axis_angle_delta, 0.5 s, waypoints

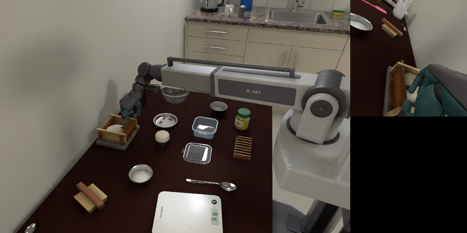R 758 8 80, 2 3 -100, 39 92 3, 2, tips 18 32 104, 19 63 105, 6 36 87, -8 32 78, -19 32 70. Base. Camera 203 786 768, 32 -74 -58, -92 -40 0

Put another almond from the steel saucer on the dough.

position: -3.6 -5.0 -1.6; rotation: 0.03 -0.04 -1.00 33.2; gripper: 0.2; thumb: 0.0 -0.1 0.0; index: 0.0 0.0 0.0; middle: 0.0 0.0 0.0; ring: 0.0 0.0 -0.1; little: 0.0 0.0 0.0
